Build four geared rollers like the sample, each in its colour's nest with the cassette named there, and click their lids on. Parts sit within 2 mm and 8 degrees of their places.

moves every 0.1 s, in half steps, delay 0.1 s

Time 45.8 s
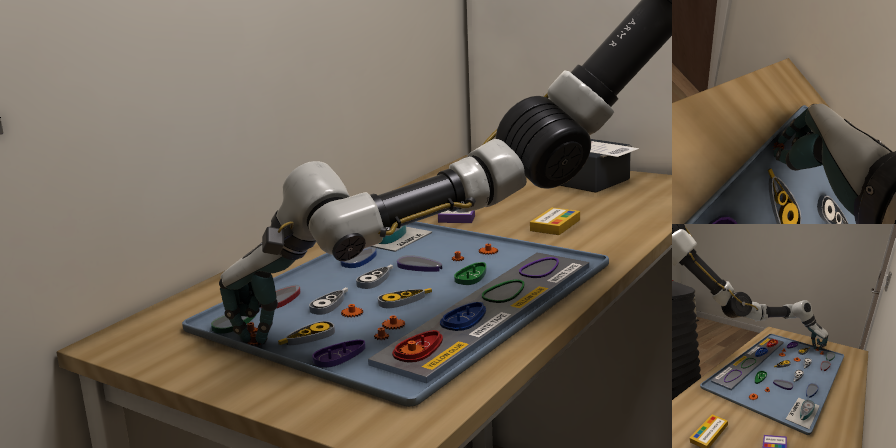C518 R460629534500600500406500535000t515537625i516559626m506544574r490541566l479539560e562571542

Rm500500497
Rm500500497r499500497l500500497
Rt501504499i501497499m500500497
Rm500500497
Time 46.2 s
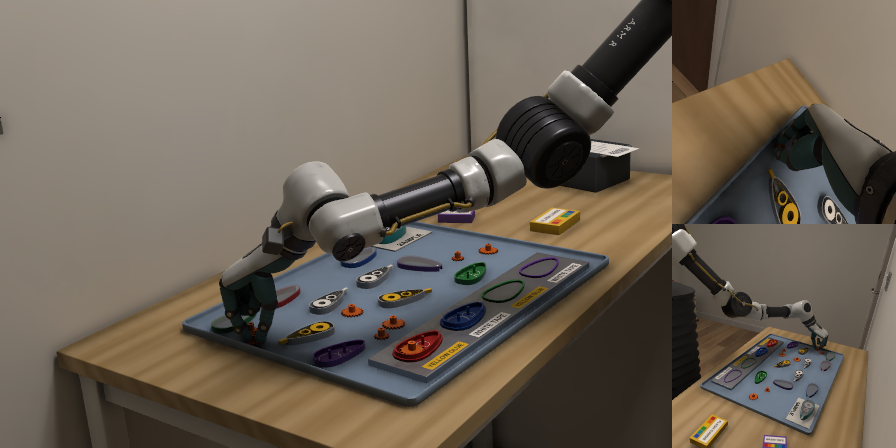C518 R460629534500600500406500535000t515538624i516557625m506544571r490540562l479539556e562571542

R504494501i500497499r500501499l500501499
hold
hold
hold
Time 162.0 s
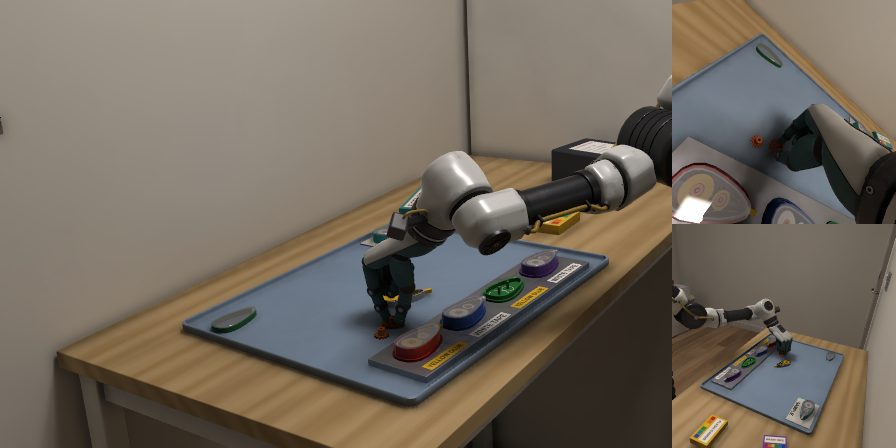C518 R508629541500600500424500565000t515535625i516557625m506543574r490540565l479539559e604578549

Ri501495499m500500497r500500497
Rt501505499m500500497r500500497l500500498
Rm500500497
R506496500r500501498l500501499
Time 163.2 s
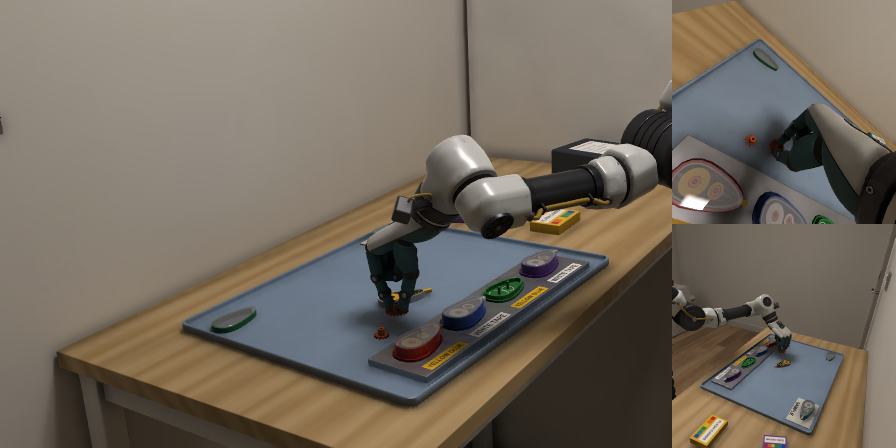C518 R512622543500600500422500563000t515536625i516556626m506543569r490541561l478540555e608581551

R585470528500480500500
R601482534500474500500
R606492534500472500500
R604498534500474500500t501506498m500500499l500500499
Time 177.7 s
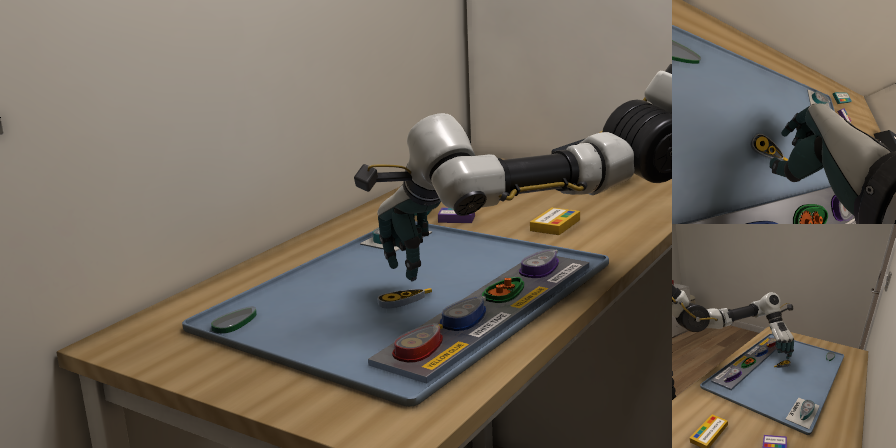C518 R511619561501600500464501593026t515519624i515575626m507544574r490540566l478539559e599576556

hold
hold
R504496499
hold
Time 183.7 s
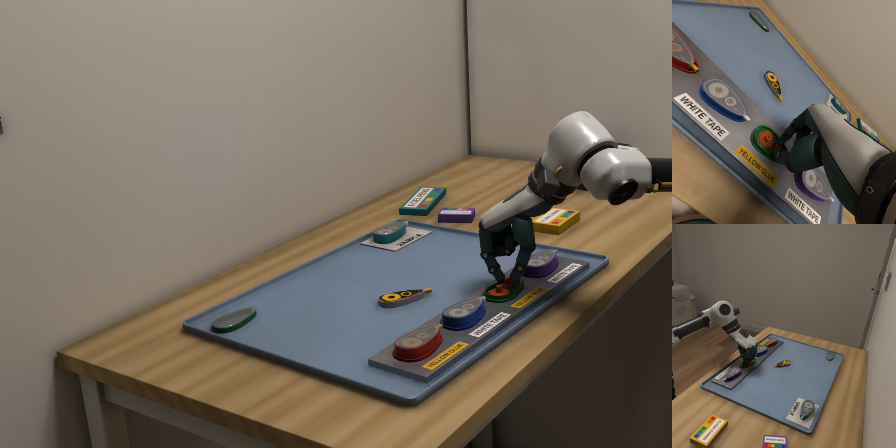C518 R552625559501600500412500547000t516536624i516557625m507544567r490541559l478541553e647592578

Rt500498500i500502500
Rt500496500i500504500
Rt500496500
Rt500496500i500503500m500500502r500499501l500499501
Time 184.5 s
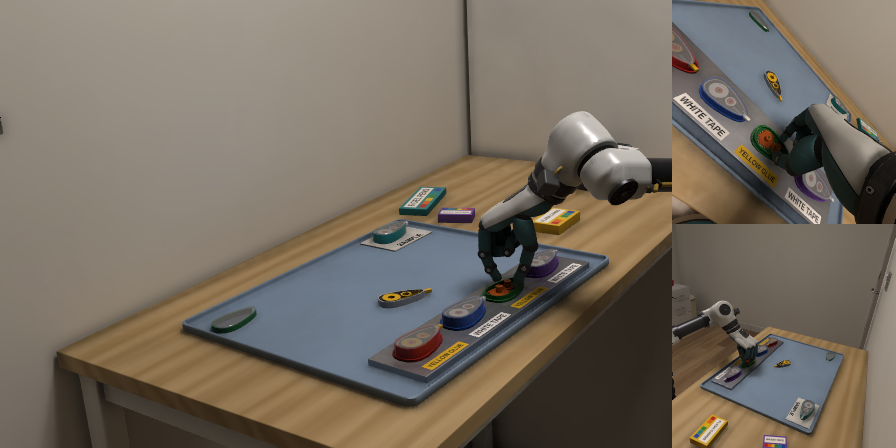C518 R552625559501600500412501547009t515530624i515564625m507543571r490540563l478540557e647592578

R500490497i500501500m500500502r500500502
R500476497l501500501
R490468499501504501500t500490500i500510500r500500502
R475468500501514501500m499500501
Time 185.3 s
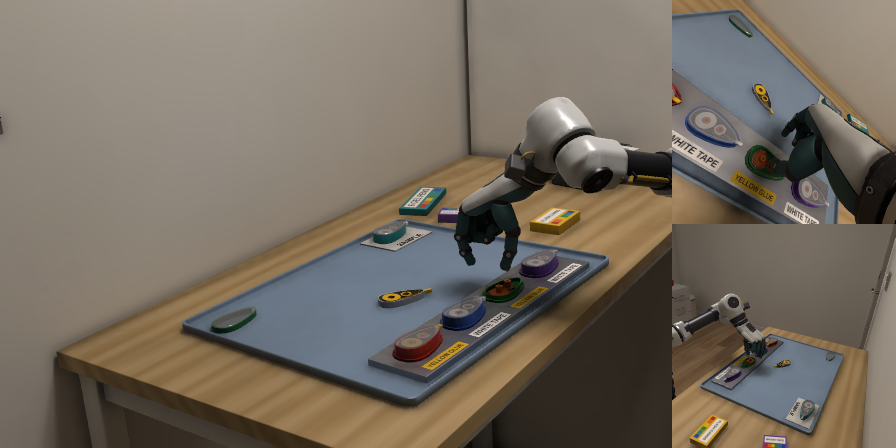C518 R540618560500600500424500565025t515519624i515575625m506543574r491540566l479539559e628590570

R394496502500554500500
R401500504501552501500
R415502504501546501500
R438504503501534501500
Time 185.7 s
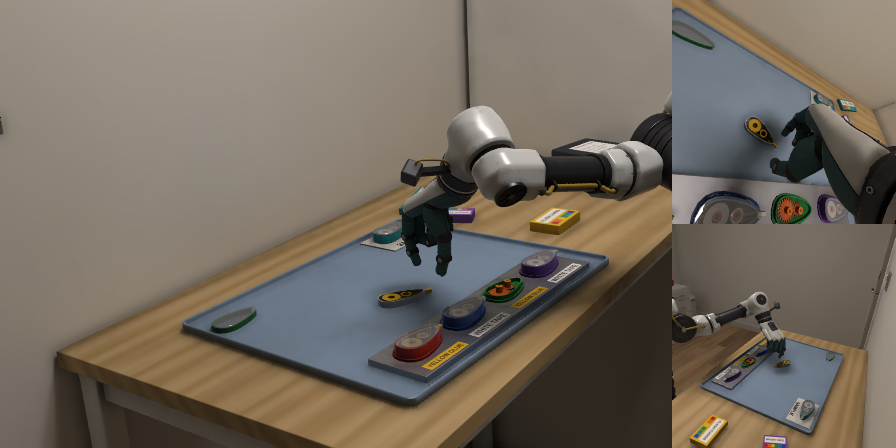C518 R518618561500600500453500588025t515519624i515575625m506543574r491540566l479539559e605580559

R460502503500522500500
R484502502
hold
R504498499501500501500
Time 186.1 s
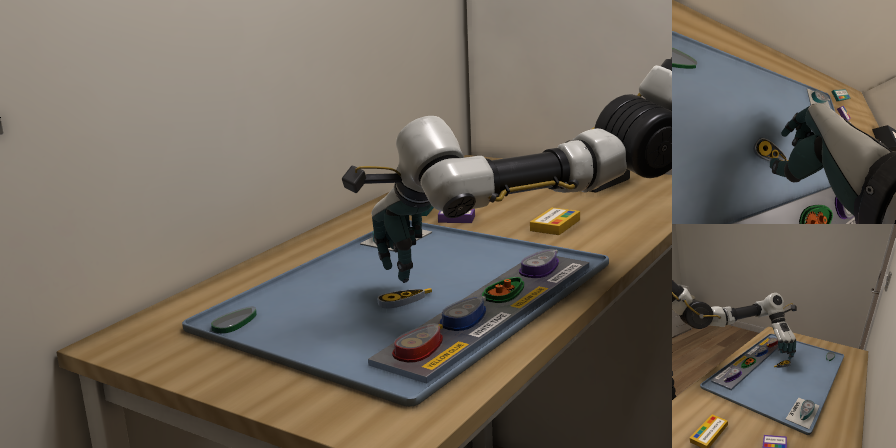C518 R511620562501600500465500594025t515519624i515575625m506543574r491540566l479539559e599575556

hold
hold
R503496500
hold
R503504500
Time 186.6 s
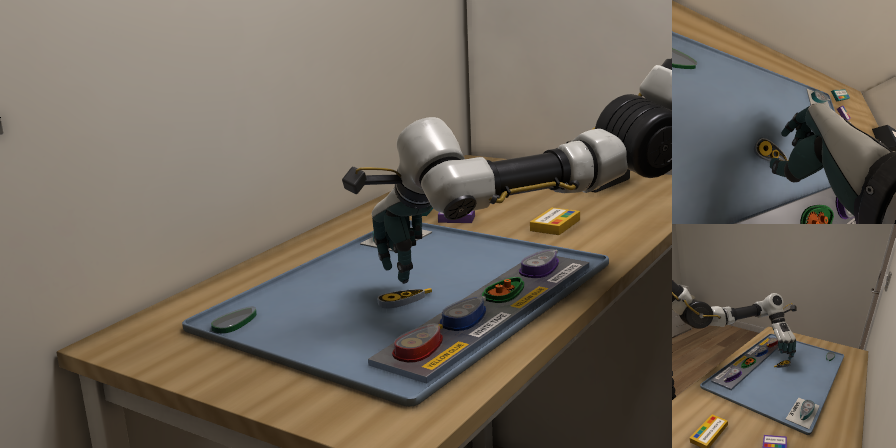C518 R511620561500600500465500594025t515519624i515575625m506543574r491540566l479539559e599575555

R503520500
R503532500
R503536500
R503532500
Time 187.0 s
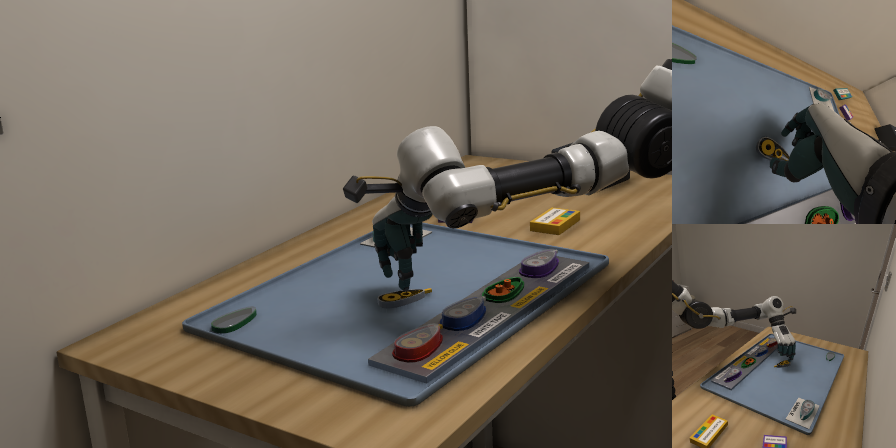C518 R511625562500600500465500594025t515519624i515575625m506543574r491540566l479539559e599575555

R503524500
R503512500t500505500i500496500
hold
R503498500500498500500
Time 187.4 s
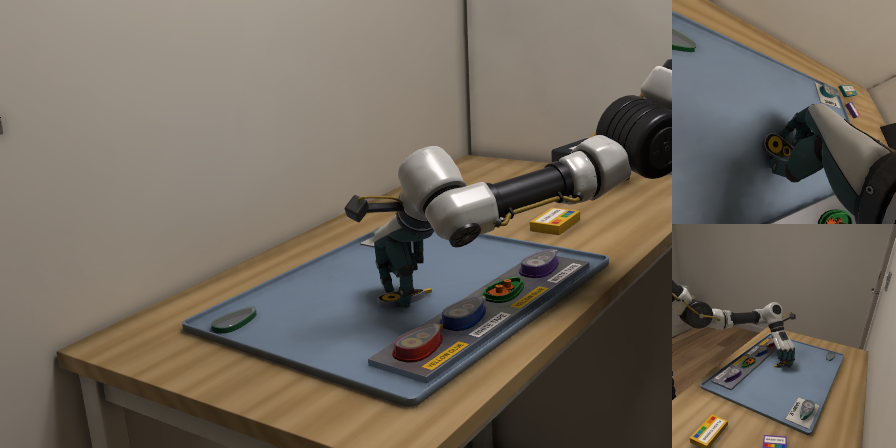C518 R511630562500600500465500594022t515521624i516573625m506543574r491540566l479539559e599575555

Rt500503500i500496500
Rt500503500
Rt500499500
Rt500502500r500501499
R503496497t500505499i500494499m501500497r500500497l500500498
R503484497
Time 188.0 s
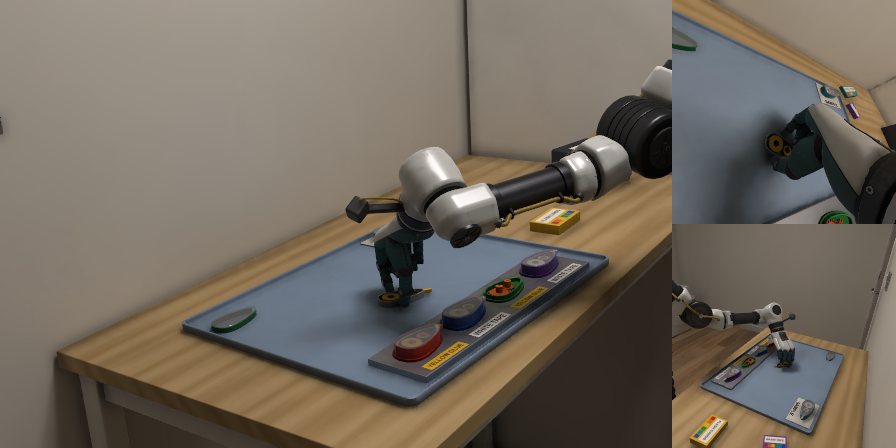C518 R511630562500600500465500594018t515524624i516571625m506543574r491540566l479539559e599575555

R504468499t500507499i500493499m500500497r500500497l500500497
R514454500500496500500m500500497r500500497
R528448497500490500500m500500497l501501498
R548454494500482500500i501493499m500500497r500500497l501501498
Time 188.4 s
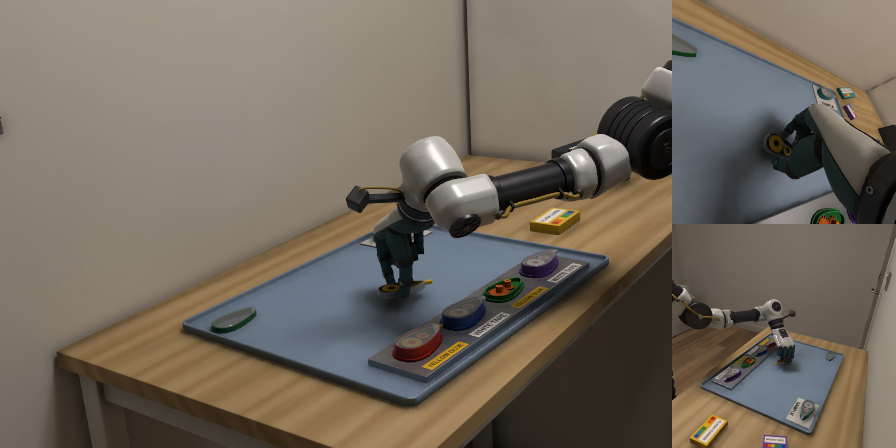C518 R513624561500600500463500593017t515525624i515570625m506543570r491540562l479539556e602578557

R565466491500476500500m500500497l500501498
R578480489500472500500
R582490488500470500500m500501498r499501498l500501498
R583496487500468500500
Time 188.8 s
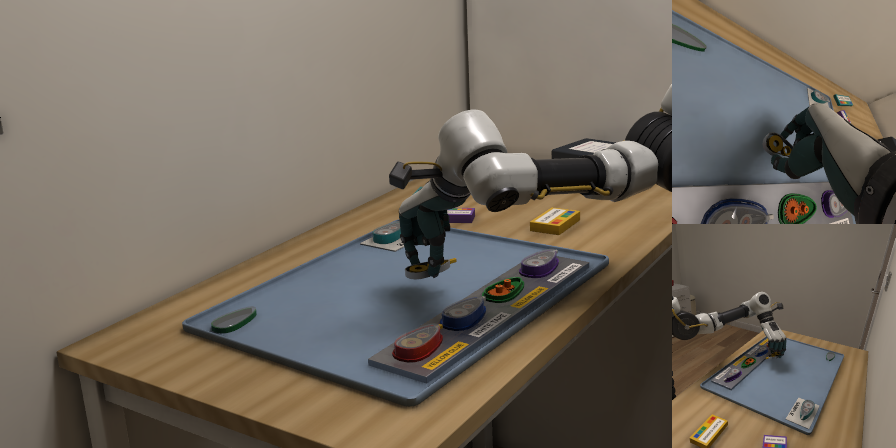C518 R526618560500600500448500585017t515525624i515570626m507543566r491540559l479540554e617586563

R583498487500468500500
R581500489500470500500
R575504489499472499500m500501499r500502499
R559508491499478499500
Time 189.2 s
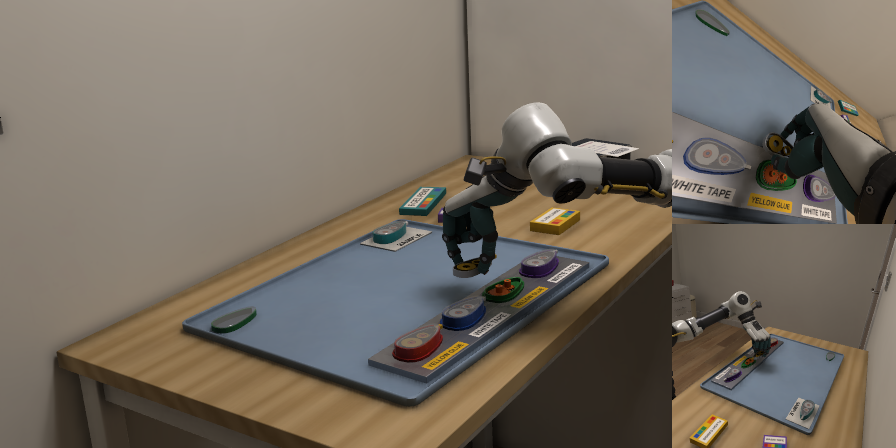C518 R542618557500600500430499572017t515525624i515570626m506544565r490541558l479541553e635592567

R542512494500484500500
R524514496
R508512497500496500500
hold
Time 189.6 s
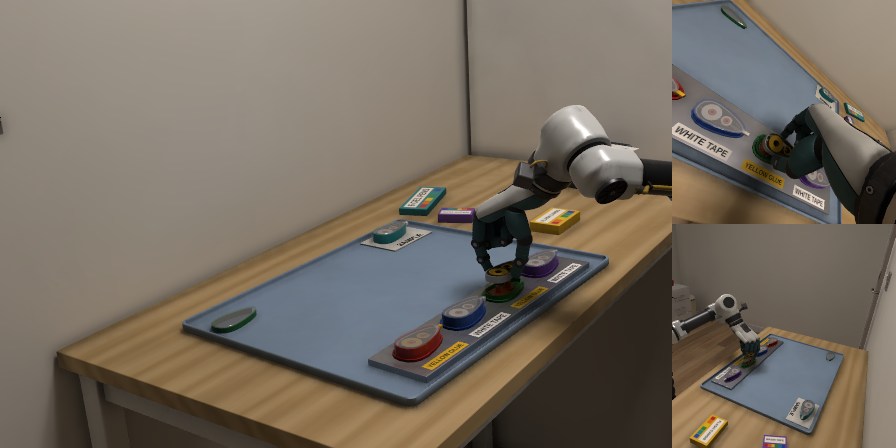C518 R550621556500600500423500564018t515525624i515570626m506545565r490542557l479541552e642593568

hold
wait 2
R501498499
R500500497500502500500
R500502497
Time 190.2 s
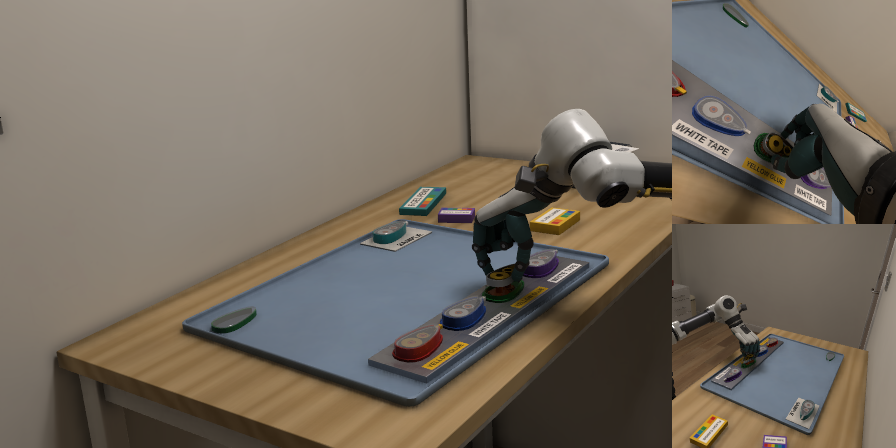C518 R550622556500600500423500564018t515525624i515570626m506545565r490542557l479541552e642593568

R500504497
R501506499
R503506500
R501506499
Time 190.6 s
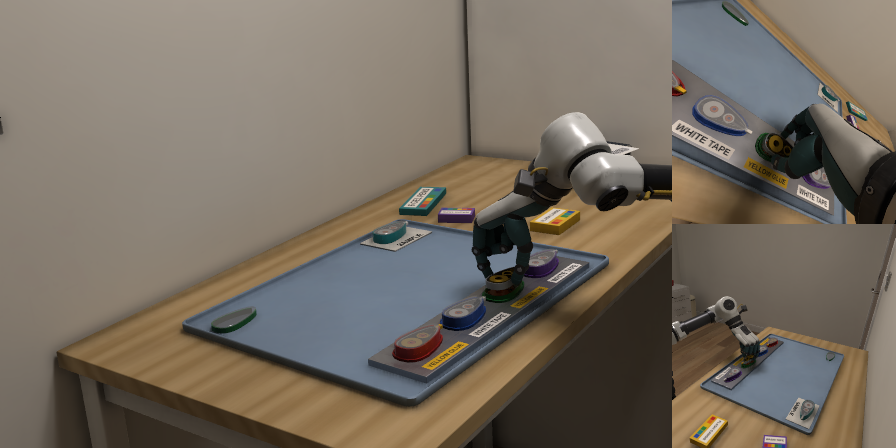C518 R549623556500600500424500565018t515525624i515570626m506545565r490542557l479541552e642593568

R501506499
R501504499
hold
hold
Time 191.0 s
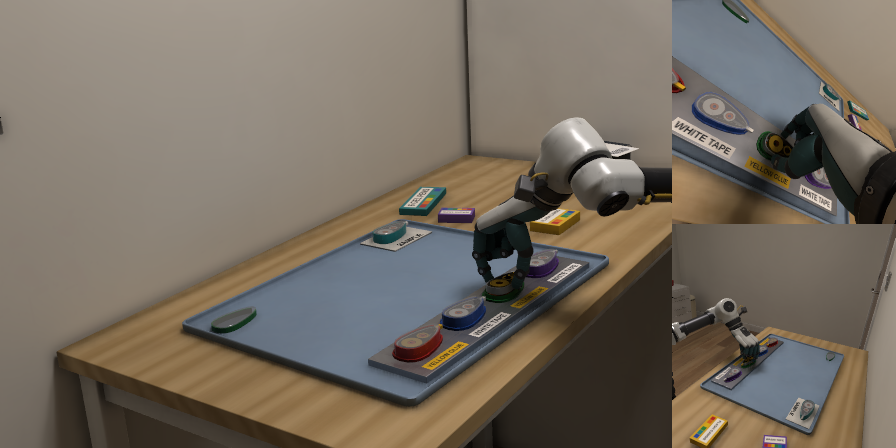C518 R550625556500600500424500565018t515525624i515570626m506545565r490542557l479541552e643593568

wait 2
Rt500504499i500496499
Rt500501500i500499500
Rt500498500i500502500
Rt500496500i500504500
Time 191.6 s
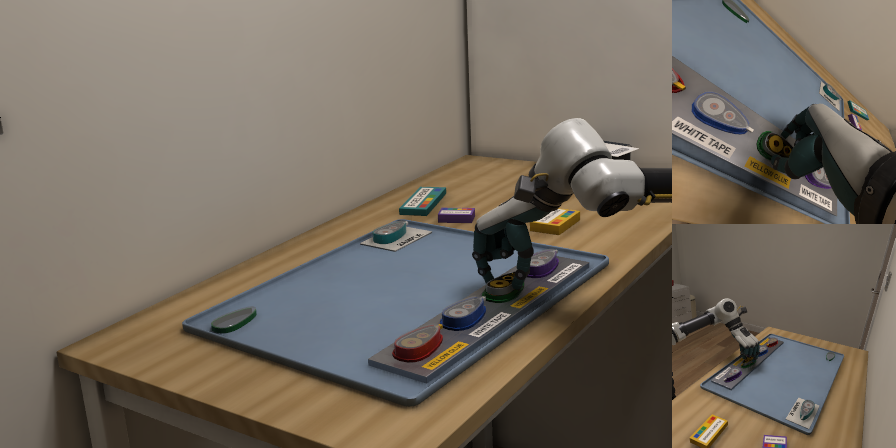C518 R550625556500600500424500565019t515524624i515570626m506545565r490542557l479541552e643593568

Rt500492500i500508500m500499502r500499502l500499501
Rm500499505r500499504l500498503
Ri500504500m500499507l501498503
Rm500500506l501498503
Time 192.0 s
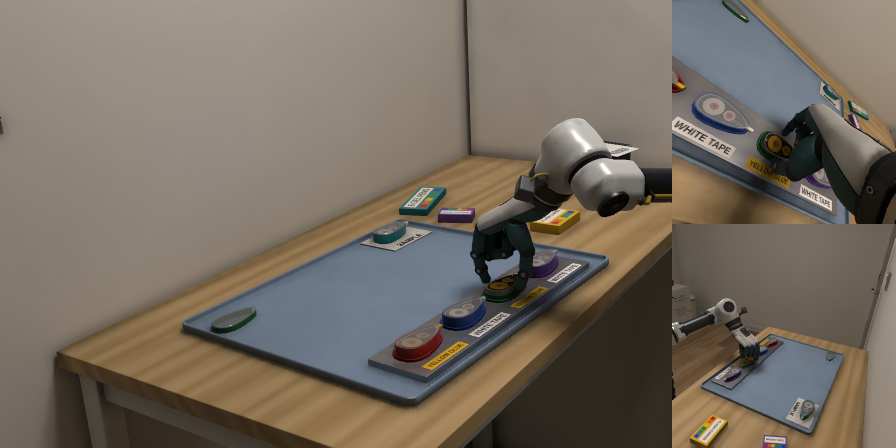C518 R550625556500600500424500565029t515517624i515578626m506544568r490541560l478540554e643593568

R501490499i500499500m500500504r500500502l501499503
R501476499m500500503r500500502l500500502
R494466503r500500502l500500502
R483468514501502499500r500500502
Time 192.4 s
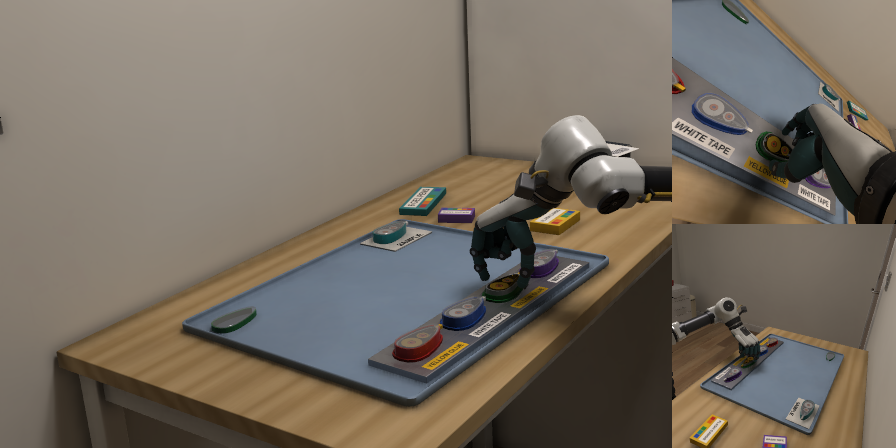C518 R550622556500600500424500565030t515516624i515577626m506544574r490541563l479539558e641593568

R466476531501504499500r500500502l500500501
R447486549500506500500l500501501
R433490563500508500500r500499501
R426492570500508500500r500499501
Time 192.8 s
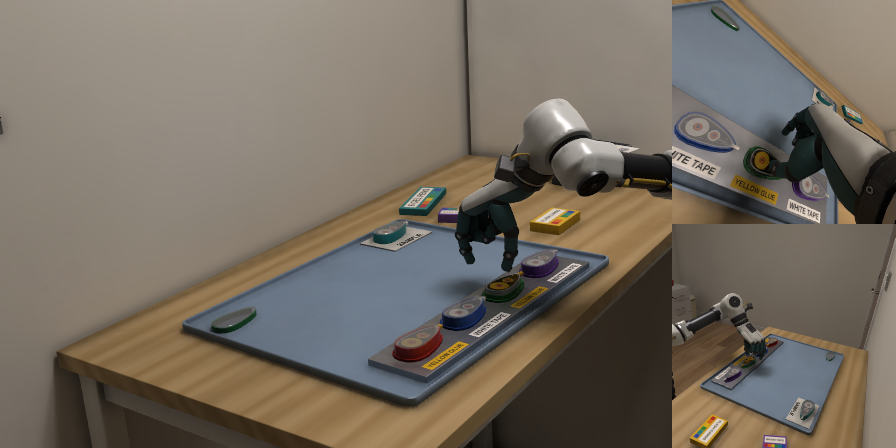C518 R541618564500600500426500567030t515516624i515577626m506544574r490541565l479539559e630590578

R424492571500508500500
R424492571501508501500
R423494573501508501500
R423496573501508501500
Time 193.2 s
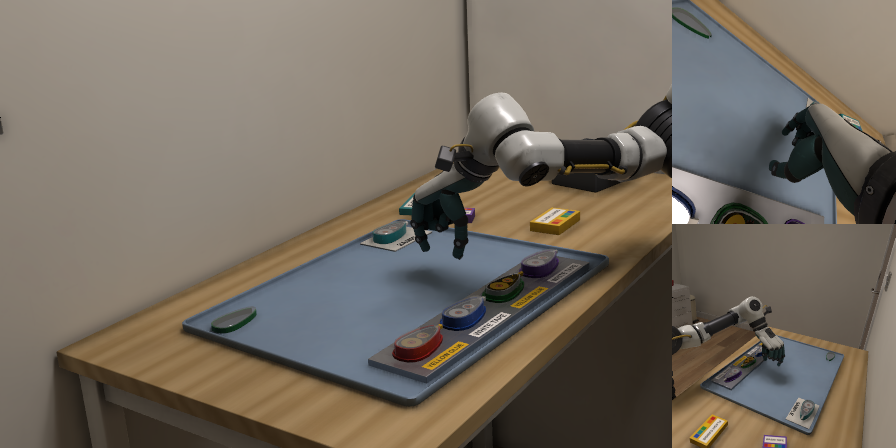C518 R525618579501600500430500571030t515516624i515577626m506544574r490540566l479539559e617583588

R423496573500508503500
R423496573500508503500
R424498571500508500500
R428498567500506500500
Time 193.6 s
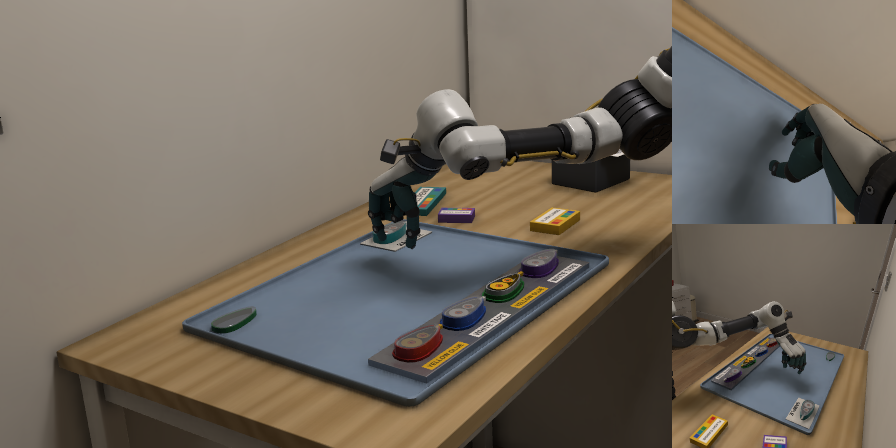C518 R509618595500600500434500575030t515516624i515577626m506544574r490540566l479539559e604575590

R438500557501506501500
R455502543
R473502524501502501500
R490500510
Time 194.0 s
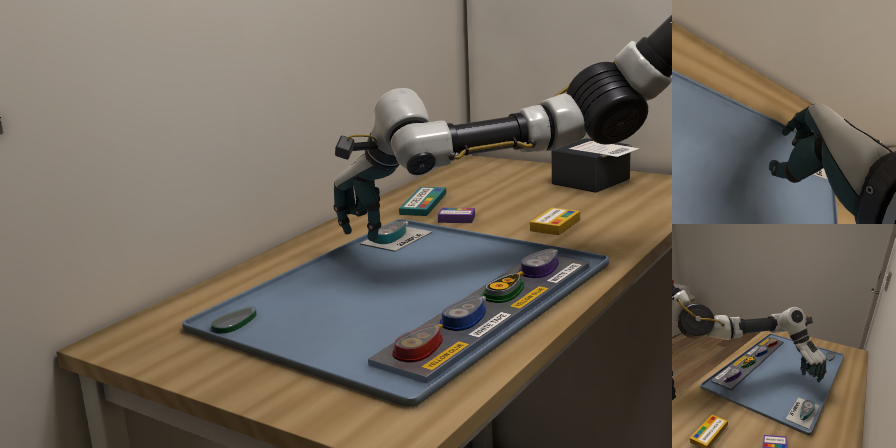C518 R497619606501600500437501577030t515516624i515577626m506544574r490540566l479539559e594568586

hold
hold
hold
hold
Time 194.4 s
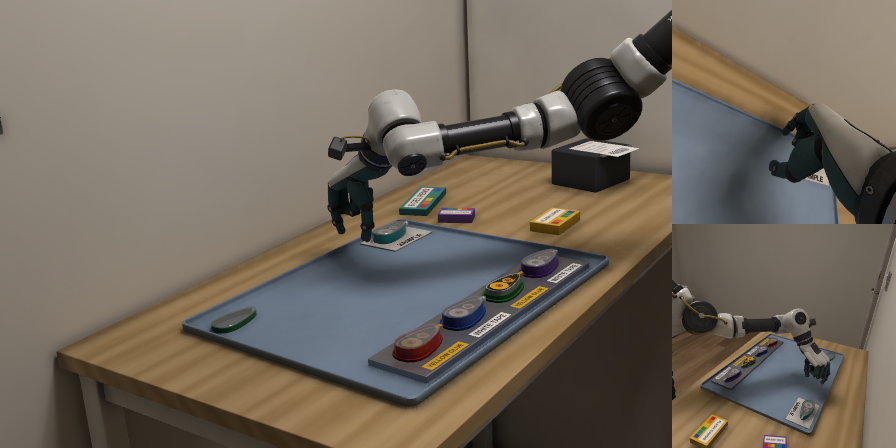C518 R496619607501600500437500578030t515516624i515577626m506544574r490540566l479539559e594568586

hold
R503494500
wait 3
B502500501
B508500504
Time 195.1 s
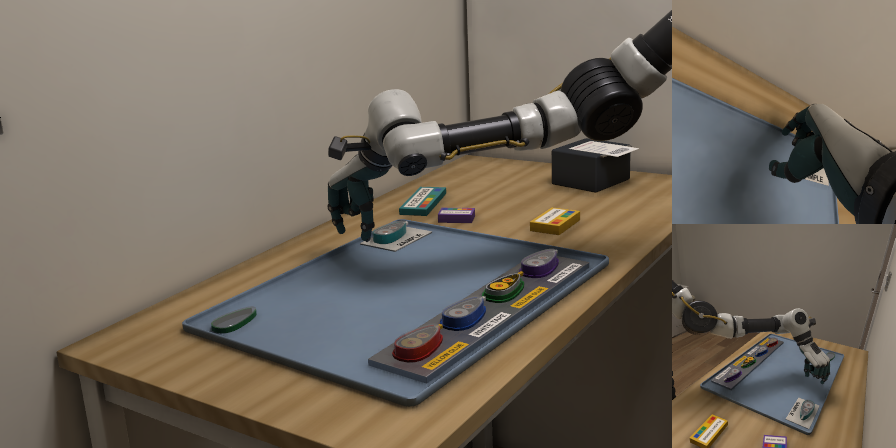C518 R496619607501600500437500577030t515516624i515577626m506544574r490540566l479539559e594568586

B517500510
B526499515
B534499519
B540500523
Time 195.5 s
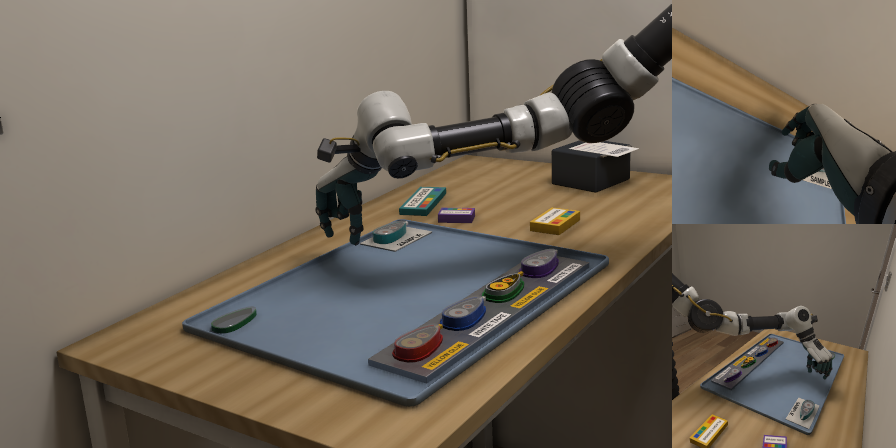C518 R487618597500600500434500575030t515516624i515577626m506544574r490540566l479539559e582568577

R500498497 B543500525
B544500525
B543500525
B540500523
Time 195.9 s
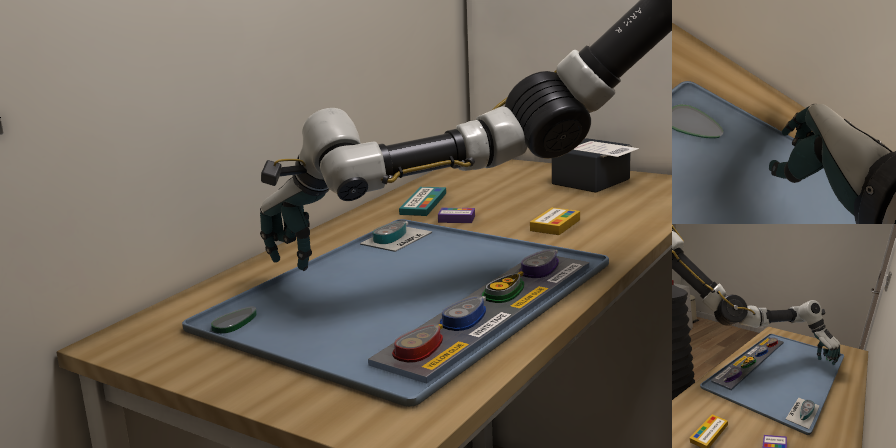C518 R466619573501600500429500570030t515516624i515577626m506544574r490540566l479539559e562568561

B534500520
B528500516
B520499512
B510499506
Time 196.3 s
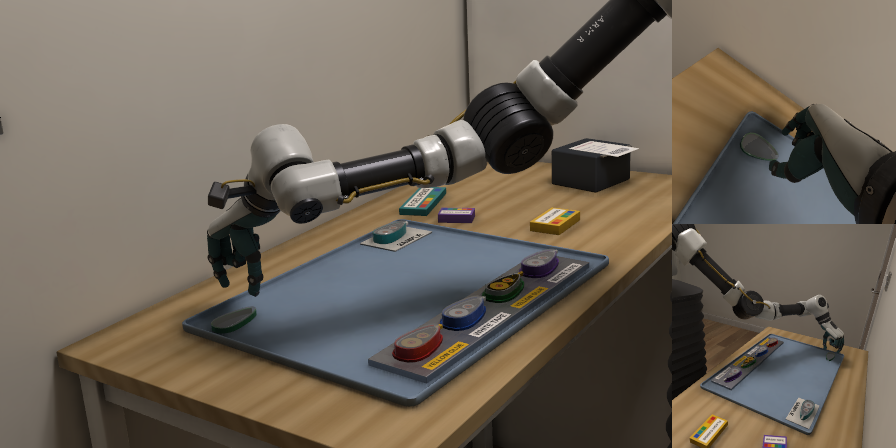C518 R451619554501600500425500566030t515516624i515577626m506544574r490540566l479539559e550568550

hold
hold
hold
hold
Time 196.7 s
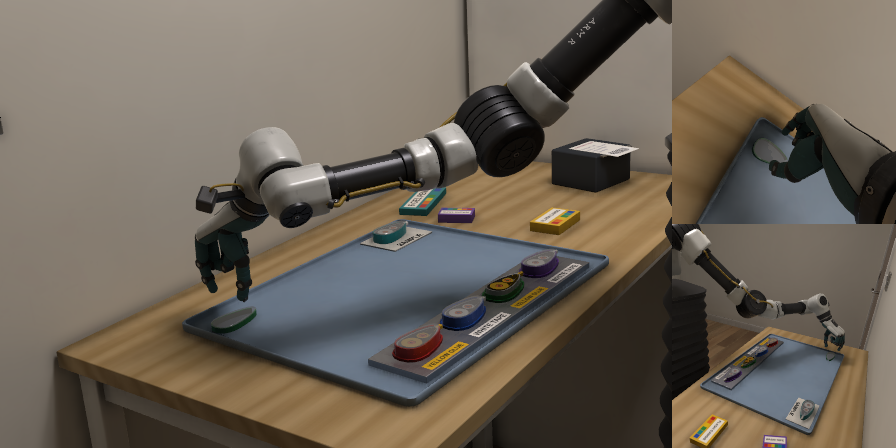C518 R450619553500600500425500566030t515516624i515577626m506544574r490540566l479539559e550568549

hold
hold
hold
hold
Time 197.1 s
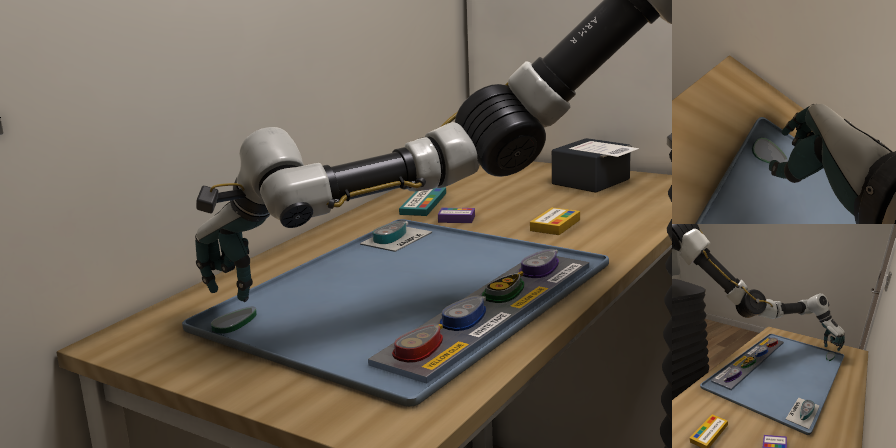C518 R450619552501600500425500566030t515516624i515577626m506544574r490540566l479539559e549568549

R504498501
R504512501
R503530500499498501500
R504538499
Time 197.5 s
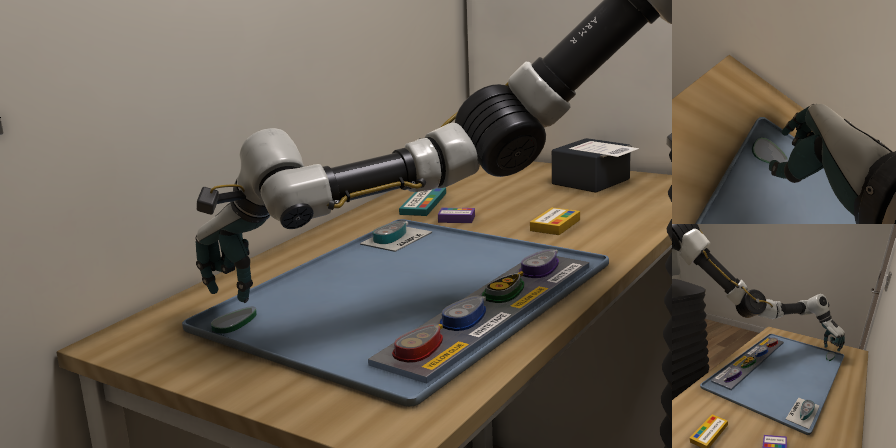C518 R450621552501600500424500566030t515516624i515577626m506544574r490540566l479539559e549568548

R503536500
R503528500
R503518500t500505500i500494500
R504508499
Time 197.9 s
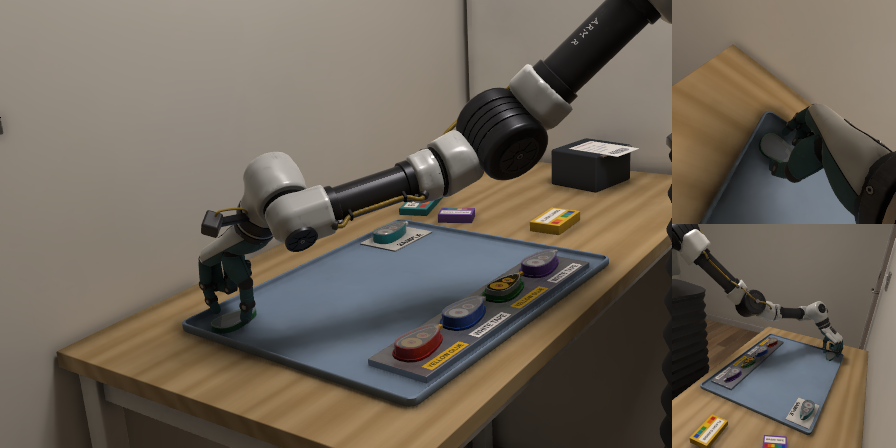C518 R450629552500600499424501565030t515516624i515577626m506544574r490540566l479539559e549569545

Rt500505500i500494500
Rt500504500i500493500
Rt500504500
Ri501495499
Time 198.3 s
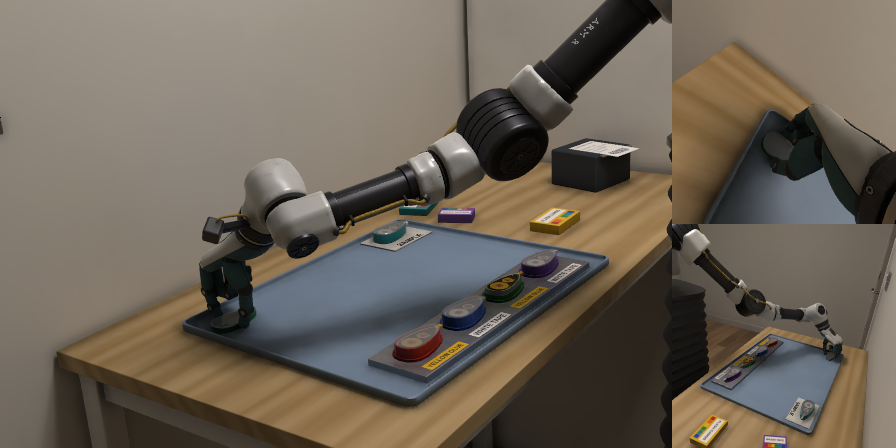C518 R450629552500600500424500565023t515520625i515572626m506544574r490540566l479539559e549569545

R504498501t501507499i502492498m500500497r500500497l500500498
Ri501492498l501500497
R503490500t501509498i501490498m500500497r500500497
R503474500m500500497r500500497l501501498
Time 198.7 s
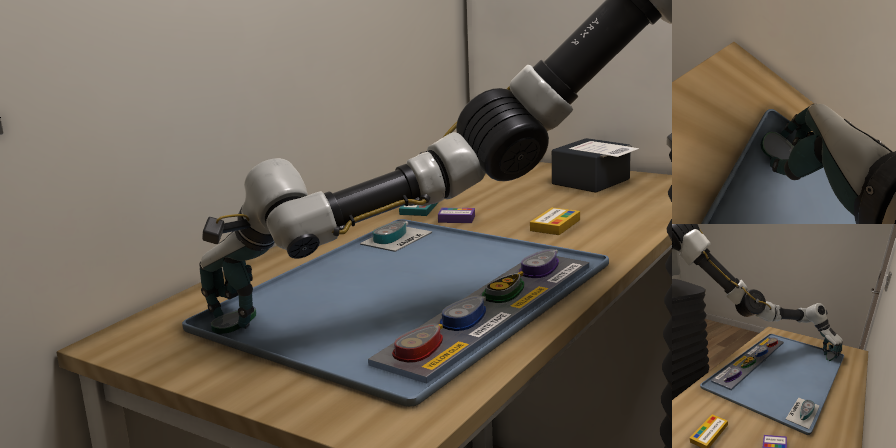C518 R450630552500600500424500565021t515521625i515571626m507544572r490540563l479539557e549569545

R513458501m500500497r500500497l500500498
R528446503m500500497l500500498
R554450502m500500497r500501497l500500498
R578458504
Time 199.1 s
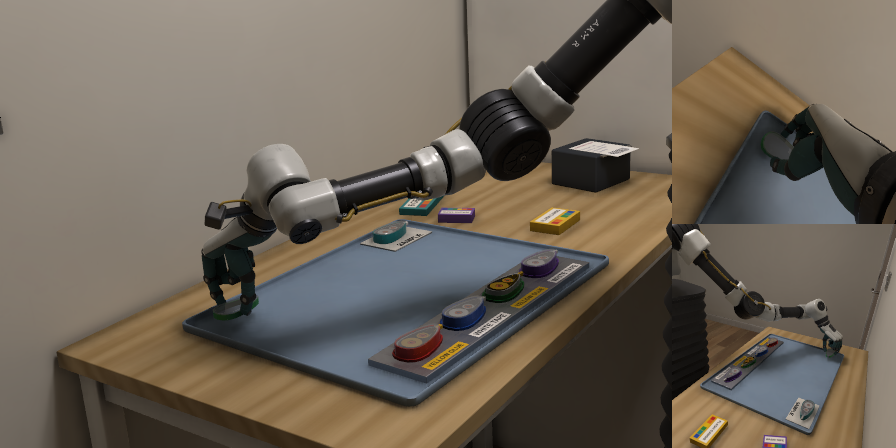C518 R453622553500600500424500565021t515521624i515571626m507544568r491540560l479540555e554571554

R596474505m500500497l500501498
R610484505500498500500
R616492505m500501498r499501499l500501499
R617496506
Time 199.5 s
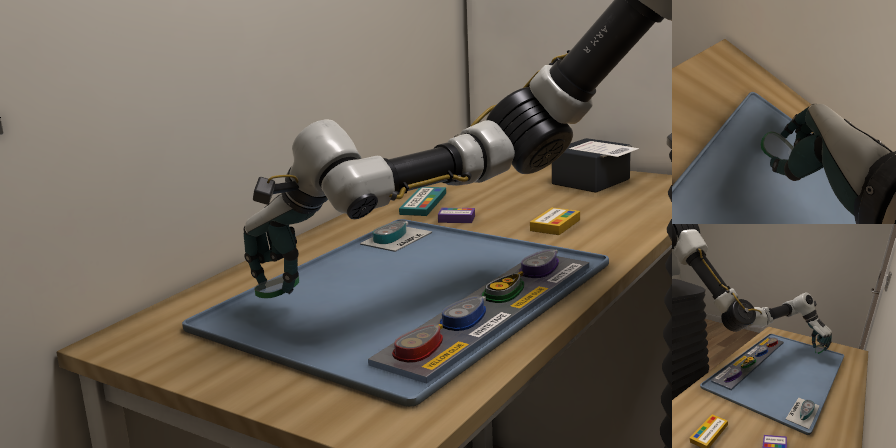C518 R473618554499600500424499564021t515521624i515571626m507544565r491541558l479541553e568572575

R616496505
R616496505
R616496505
R616498505
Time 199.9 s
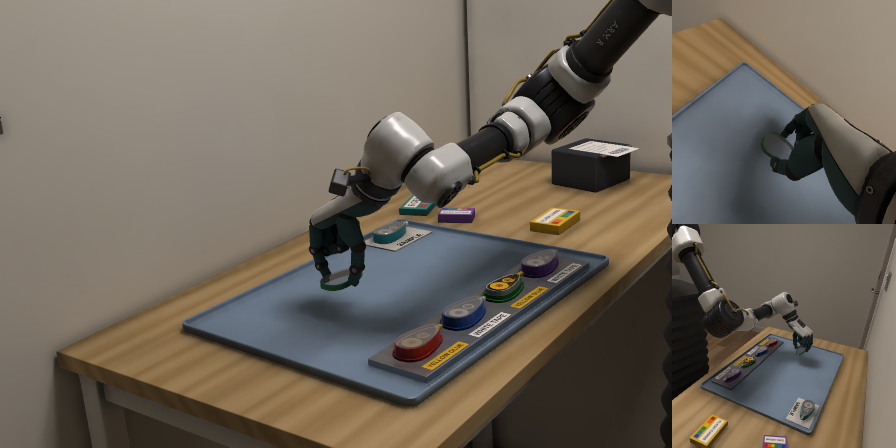C518 R496617555499600500423499564022t515521624i515571626m507545564r490542558l478541552e579564593

R616500505
R613500505
R612500503
R613502502
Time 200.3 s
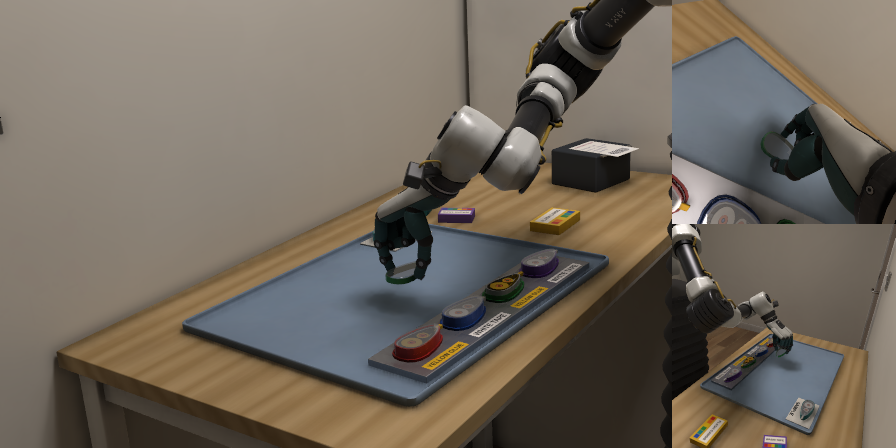C518 R519617556499600500423499564022t515521624i515571626m507545564r490542558l478541552e588553605

R613502502
R608502502501500499500
R592506501
R568510499
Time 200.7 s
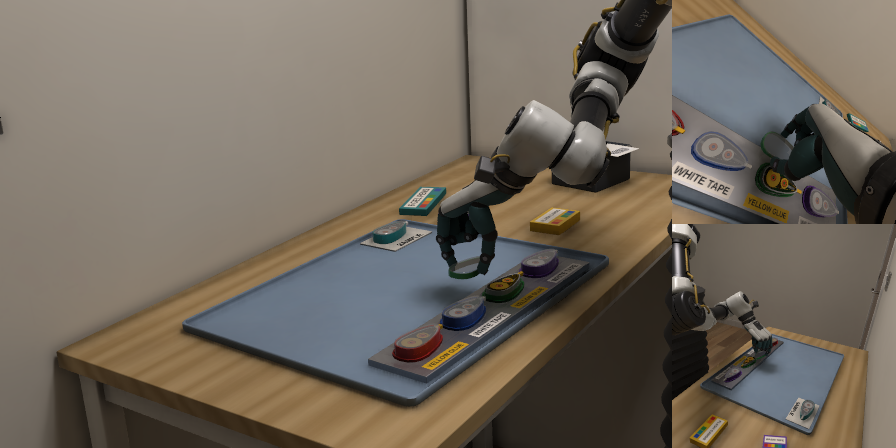C518 R542618557499600500423500564022t515521624i515571626m507545564r490542558l478541552e614560603

R544512498
R520512497
R506510497
hold
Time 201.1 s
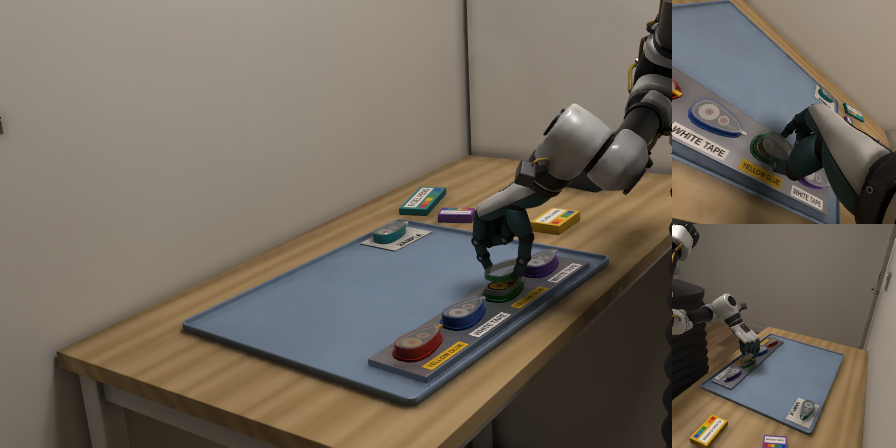C518 R550621557500600500423500564022t515521624i515571626m507545564r490542558l478541552e625563599

hold
R500498497
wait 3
R499498496
R497500494
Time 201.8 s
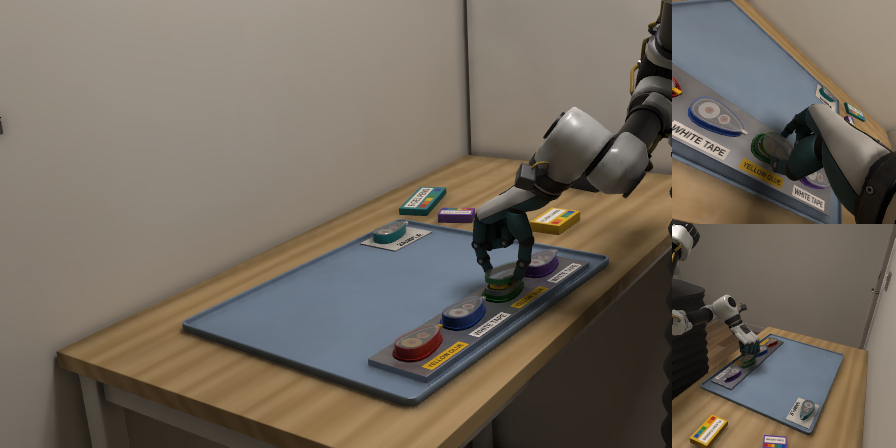C518 R550621557500600500423500564022t515521624i515571626m507545564r490542558l478541552e625563599

hold
hold
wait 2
R500498494
R500498492
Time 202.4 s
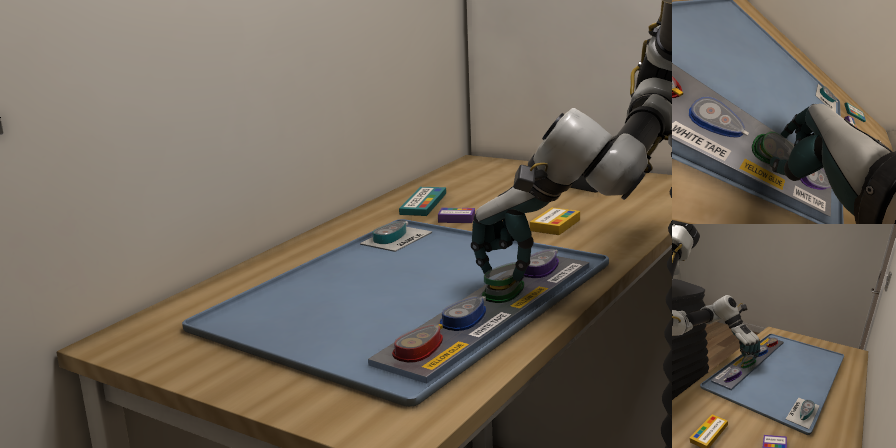C518 R549622557500600500423500564022t515521624i515571626m507545564r490542558l478541552e625564598

R500500492
R500502494
R500504497
R500506497
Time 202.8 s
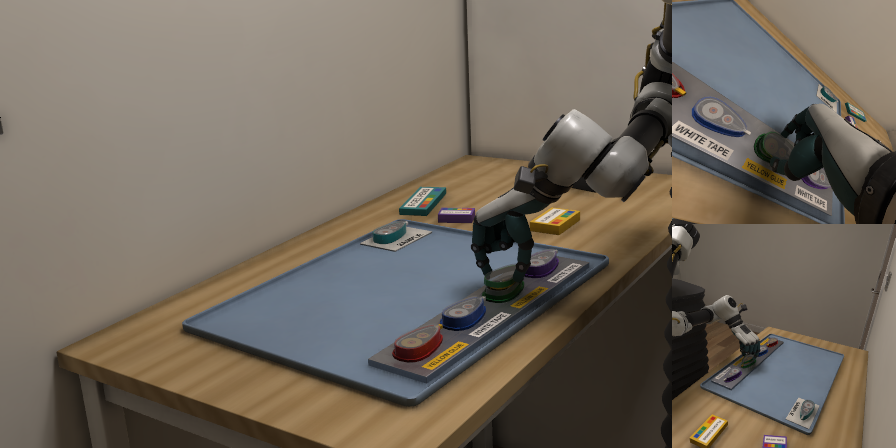C518 R549622556500600500423500564022t515521624i515571626m507545564r490542558l478541552e626565596

R500506497
R499504496
R499504496
R500504497
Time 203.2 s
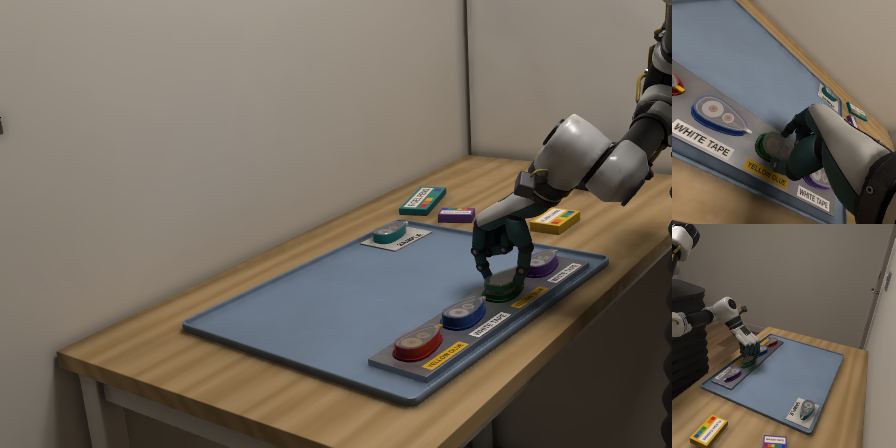C518 R549624556500600500423500564022t515521624i515571626m507545564r490542558l478541552e627566595

hold
hold
R501498496
hold
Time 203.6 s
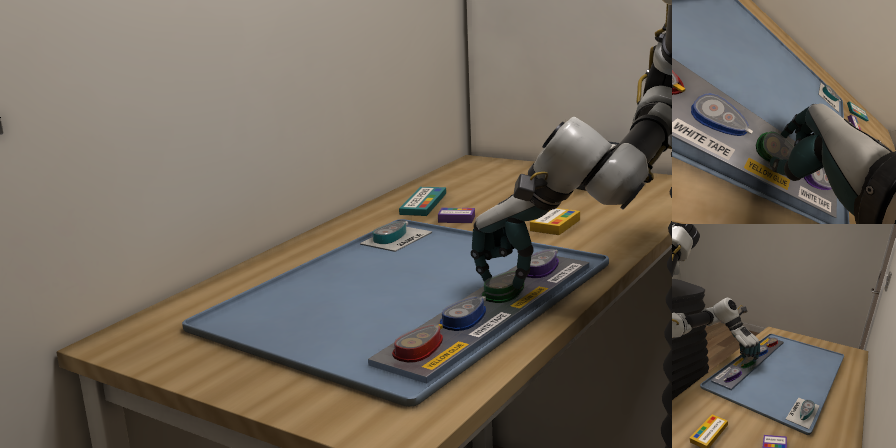C518 R549624556500600500423500564022t515521624i515571626m507545564r490542558l478541552e627566595

hold
hold
Rt500505499i500495499
Rt500501500i500499500
